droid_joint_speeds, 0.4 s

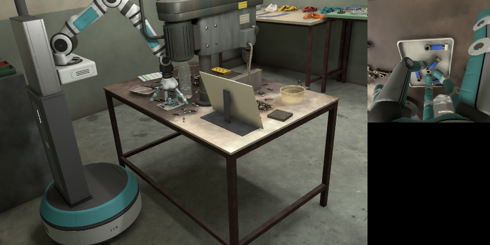R joints 35 49 103 -4 27 -63, 481 -306 19, -1 -3 -100, 86 51 -2, 21, tips 0 -18 146, 112 -37 129, 11 15 146, -11 15 147, -113 -37 129. Torso joints 659. Base. Camera -489 -1823 728, 51 75 -42, 80 -60 -9

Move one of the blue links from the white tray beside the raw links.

[0.00, 0.02, -0.01, 0.00, -0.01, 0.00, 0.91, 0.000, 0.010, 0.002, 0.000, 0.000, 0.000, -0.007, -0.009, 0.001, 0.006, -0.010, 0.002, 0.000, 0.000, 0.000, 0.000, 0.000, 0.000, 0.000]
